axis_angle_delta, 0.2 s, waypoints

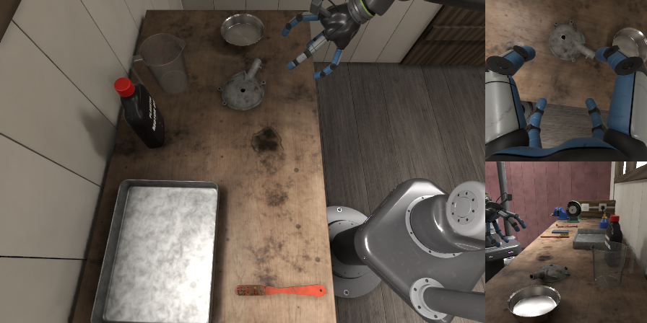R 565 -24 171, 44 42 -79, 26 -90 -34, 121, tips 0 -70 147, 67 0 147, 0 67 147, -67 0 147. Camera 290 432 696, 29 -24 -93, -68 -73 -2

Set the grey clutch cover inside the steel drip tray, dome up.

position: 2.2 -0.5 -0.7; rotation: 0.69 -0.14 0.71 3.5; gripper: 10.6; thumb: 0.0 0.5 0.0; index: -1.1 0.0 0.0; middle: 0.0 -1.1 0.0; ring: 1.1 0.0 0.0
